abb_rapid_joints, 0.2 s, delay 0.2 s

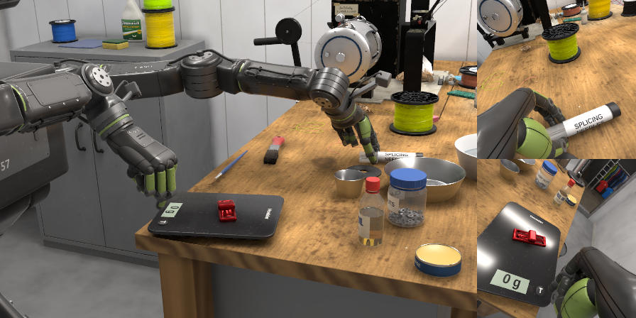R joints 112 27 -95 121 -108 87 -85, 427 -38 60, 0 0 -100, 100 0 0, 0, tips 21 44 80, 17 48 125, 6 44 74, -10 40 66, -22 39 60. L joints 95 24 -102 35 58 -86 123, 695 415 18, 37 9 -92, 21 -98 0, 20, tips 15 -28 124, 24 -63 126, 6 -63 125, -10 -41 57, -21 -40 52. Torso joints 315. Camera 947 -852 483, -39 86 -34, 92 40 -4
T_ROB_R: MoveAbsJ [111.6,27.1,-95.3,120.9,-108.2,86.7,-84.9], vmax, fine, tool0;
T_ROB_R: g_MoveTo 0.0;
T_ROB_R: Set_thumb [21.0,43.8,80.4];
T_ROB_R: Set_index [17.1,48.4,124.7];
T_ROB_R: Set_middle [6.0,43.7,74.2];
T_ROB_R: Set_ring [-10.1,40.2,65.8];
T_ROB_R: Set_little [-22.2,38.7,59.9];
T_ROB_L: MoveAbsJ [95.3,23.6,-101.5,35.0,57.8,-86.4,122.6], vmax, fine, tool0;
T_ROB_L: g_MoveTo 19.8;
T_ROB_L: Set_thumb [14.9,-28.4,124.5];
T_ROB_L: Set_index [24.3,-62.9,125.9];
T_ROB_L: Set_middle [6.3,-63.4,124.9];
T_ROB_L: Set_ring [-9.7,-40.9,57.5];
T_ROB_L: Set_little [-21.4,-40.2,52.1];
Set_torso [315.2];

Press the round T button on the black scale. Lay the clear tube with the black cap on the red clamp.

T_ROB_R: MoveAbsJ [113.4,28.9,-93.7,120.8,-105.6,87.5,-87.2], vmax, fine, tool0;
T_ROB_R: Set_index [17.5,48.3,125.0];
T_ROB_R: Set_middle [5.8,43.1,74.4];
T_ROB_R: Set_ring [-10.2,40.2,65.7];
T_ROB_R: Set_little [-21.8,38.4,60.7];
T_ROB_L: MoveAbsJ [98.6,26.8,-100.3,41.5,57.5,-88.2,120.7], vmax, fine, tool0;
T_ROB_L: g_MoveTo 5.2;
T_ROB_L: Set_thumb [16.7,-39.5,122.4];
T_ROB_L: Set_index [23.0,-55.3,123.7];
T_ROB_L: Set_middle [5.8,-58.9,123.5];
T_ROB_L: Set_ring [-10.6,-42.5,56.0];
T_ROB_L: Set_little [-21.6,-41.9,50.5];
